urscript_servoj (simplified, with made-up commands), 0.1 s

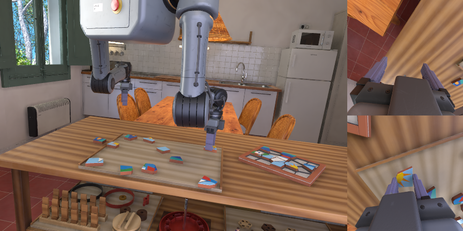R joints -16 13 -27 114 48 -96 50, 296 -191 74, -1 1 -100, -93 -36 0, 41. L joints 5 4 35 97 3 -104 -72, 389 495 133, 0 0 -100, -57 -82 0, 94. Torso joints 595. Base. Camera -558 -682 423, 75 62 -23, 65 -76 7
right: servoj([-0.2789, 0.2191, -0.4694, 1.9819, 0.8370, -1.6676, 0.8803])
right: rq_move(143)
left: servoj([0.0932, 0.0734, 0.6038, 1.6953, 0.0440, -1.8163, -1.2516])
left: rq_move(0)
set_torso([0.595])
set_base([0.000, 0.000, 0.0000])

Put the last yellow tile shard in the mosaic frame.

right: servoj([-0.2924, 0.1549, -0.2806, 1.9638, 0.7458, -1.6622, 0.6172])
right: rq_move(152)
left: servoj([0.0937, 0.0739, 0.6024, 1.6947, 0.0441, -1.8161, -1.2505])
set_base([0.000, 0.000, 0.0003])
